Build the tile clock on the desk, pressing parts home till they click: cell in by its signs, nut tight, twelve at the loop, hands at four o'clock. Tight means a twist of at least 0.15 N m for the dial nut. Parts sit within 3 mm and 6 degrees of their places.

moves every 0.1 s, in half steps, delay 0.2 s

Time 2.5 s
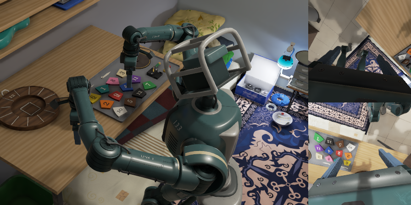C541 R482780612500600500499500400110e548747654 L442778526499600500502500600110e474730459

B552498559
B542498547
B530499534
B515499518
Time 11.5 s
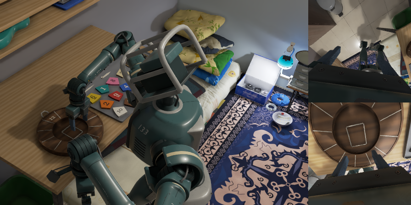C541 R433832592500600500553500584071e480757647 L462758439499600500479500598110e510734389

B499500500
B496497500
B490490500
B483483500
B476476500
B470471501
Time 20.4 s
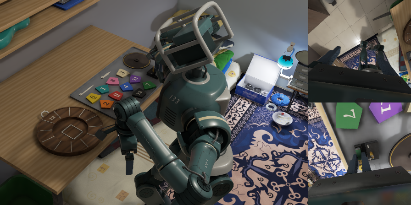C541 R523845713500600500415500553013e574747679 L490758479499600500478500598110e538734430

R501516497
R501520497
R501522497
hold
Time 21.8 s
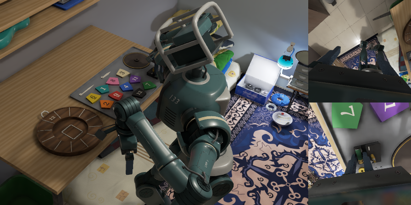C541 R523849714500600501415500553020e571747680 L489758480499600500478500598110e538734430

hold
R500478500
R500456500
R500432500500506500503
R498424501500514500511
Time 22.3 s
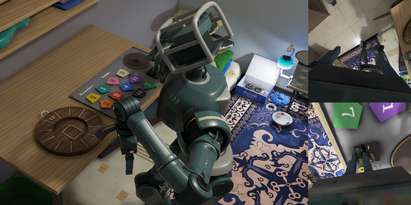C541 R523846714500600501415500553019e571746680 L489758480499600500478500598110e538734430

R493446505500540500500
R490478508498564501509
R486498509498578501500
R486502509500582500510
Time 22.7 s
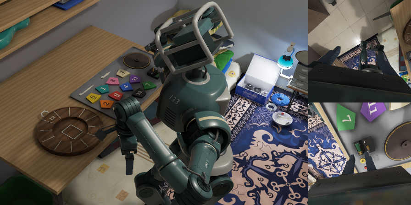C541 R522833714500600501427500569034e574738677 L490758479499600500478500598110e538734430

R486500509501582502500
R486500509501582502510e484496508
R486500509500584500500e484496508
R488500509500584500508e482494509
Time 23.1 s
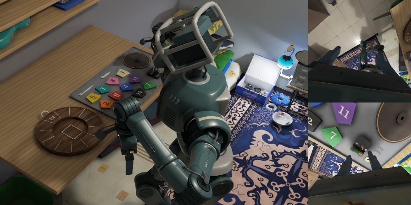C541 R519834716500600500470500596048e569736679 L489758479499600500478500598110e538734430

R488500509500578500500e481492507
R489502506501570502503e481494507
R491508505501552502500e487496505
R495512504500532500500e488502507
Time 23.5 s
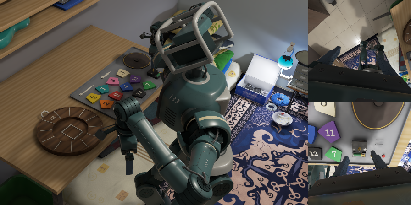C541 R517833717500600500529500596065e565734681 L490758479499600500478500598110e538734430

R499512503500514500500
R500508500
R500504500500500500500
hold
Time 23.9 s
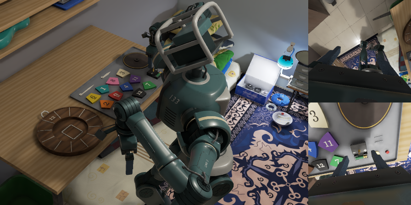C541 R516836718500600500553500585068e563735682 L489758479499600500478500598110e538734430

hold
hold
R499516498
R499534498
R499544498501498497500
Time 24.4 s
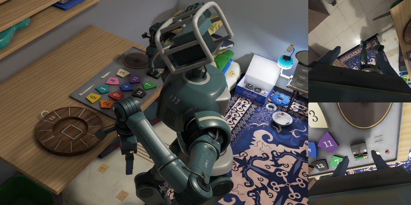C541 R516836718500600500553500585068e563735682 L489758479499600500478500598110e538734430

R500544500
R497538499
R500530500
R500516500
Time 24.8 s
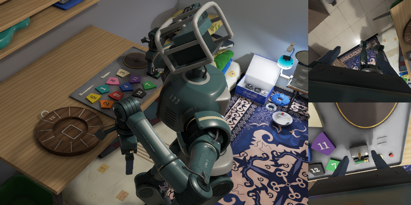C541 R515844718501600500553499585068e559738684 L489758479499600500478500598110e538734430

hold
R500500500
R502500499500500500460
R500500500500500500460
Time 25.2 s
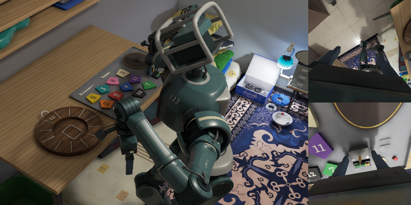C541 R515848718501600500553499585068e557740686 L490758479499600500478500598110e538734430

R500500500500500500460
R500500500500500500490
R500500500500500500490
R500500500500500500490
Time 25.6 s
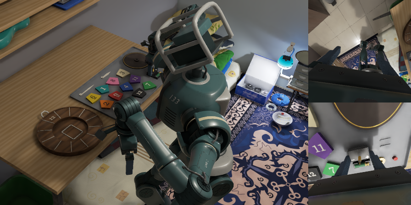C541 R515848718501600500553499585057e557740685 L490758479499600500478500598110e538734430

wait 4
R500478500e513496495
R499456498
R492436490
R483430478
R466438459
